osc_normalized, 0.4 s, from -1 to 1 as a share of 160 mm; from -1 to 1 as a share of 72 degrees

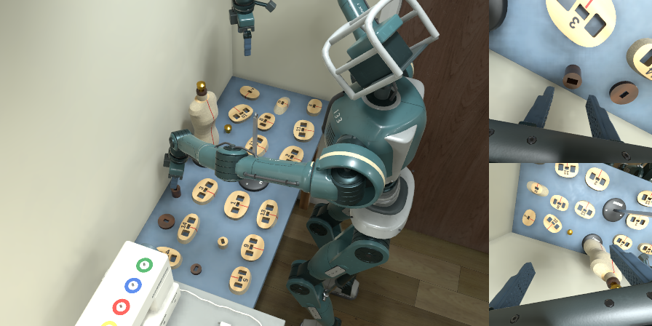R 499 -243 452, -1 -1 -100, -51 86 -1, 110. L 621 110 90, 19 6 -98, -32 95 -1, 48. Base. Camera 10 1082 1567, 22 -59 -78, -94 -35 0

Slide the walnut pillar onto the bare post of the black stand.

[0.000, 0.000, 0.000, 0.000, 0.000, 0.000, -1.00, 0.003, 0.006, -0.101, 0.009, -0.004, 0.006, 0.13, 0.000, 0.000, 0.000]
